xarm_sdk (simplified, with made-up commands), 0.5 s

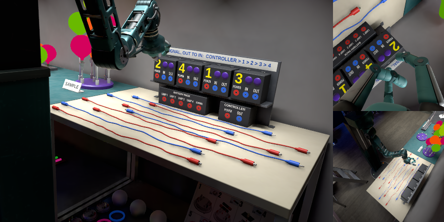R 613 138 226, 79 33 -51, 40 36 84, 40, tips 0 30 106, 24 14 152, -24 14 152. Base. Camera -373 -567 367, 80 52 -29, 56 -82 8
arm.set_servo_cartesian([613.4, 138.3, 225.9, 121.4, 9.0, 117.8])
arm.set_gripper_position(230)
arm.move_thumb(0.0, 29.7, 106.3)
arm.move_index(23.9, 13.8, 152.1)
arm.move_middle(-23.9, 13.8, 152.1)
base.move(0.0, 0.0, 0.0)

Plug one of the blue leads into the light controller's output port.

arm.set_servo_cartesian([643.7, 215.9, 255.9, 129.1, 10.8, 139.0])
arm.set_gripper_position(229)
arm.move_thumb(0.0, 29.4, 106.1)
arm.move_index(23.9, 13.7, 152.0)
arm.move_middle(-23.9, 13.7, 152.0)
